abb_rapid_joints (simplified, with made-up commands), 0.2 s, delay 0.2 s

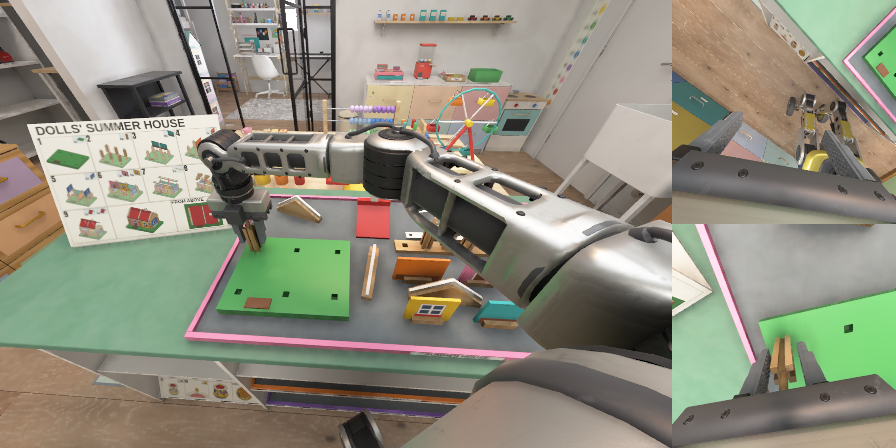R joints 86 6 -91 59 -93 87 -99, 537 -16 67, 0 1 -100, -47 -88 0, 36. L joints 20 114 17 126 -48 104 -139, 243 323 318, 0 0 -100, 0 -100 0, 110. Torso joints 364. Base. Head -25 42. Camera 116 -35 444, 67 -32 -67, -42 -91 0
T_ROB_R: MoveAbsJ [85.6,6.0,-90.8,58.5,-92.7,86.5,-99.3], v10, fine, tool0;
T_ROB_R: g_MoveTo 36.4;
T_ROB_L: MoveAbsJ [20.4,114.2,16.9,126.0,-47.7,104.2,-139.3], v10, fine, tool0;
T_ROB_L: g_MoveTo 110.0;
Set_torso [363.6];
Set_base [0.0,0.0,0.0];
Set_head [-25.0,41.9];

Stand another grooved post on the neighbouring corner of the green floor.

T_ROB_R: MoveAbsJ [89.5,6.8,-88.9,59.9,-90.5,90.5,-98.7], v200, fine, tool0;
